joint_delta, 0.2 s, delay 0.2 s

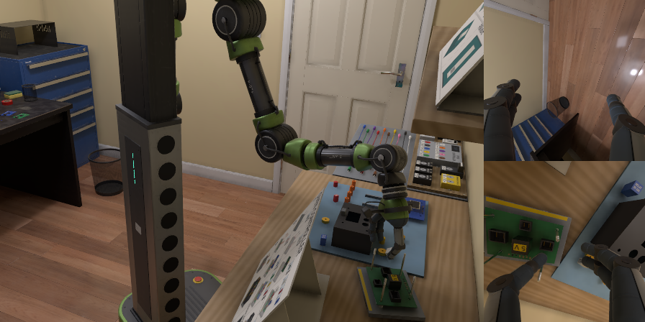R joints 76 19 86 -19 -77 -145, 184 -749 950, 5 10 -99, 37 92 11, 51, tips 0 -35 145, 12 33 147, -12 34 147. L joints 81 -1 88 0 -83 -46, 217 647 822, 54 41 -74, -62 -40 -67, 126, tips 0 75 145, 12 -74 147, -12 -74 147. Torso joints 727. Base. Camera -723 -1295 1620, 56 72 -41, 80 -60 3

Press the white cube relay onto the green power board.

R494493470491528515498t500500500i500500500m500499500 L500500499500500500500 B500500500
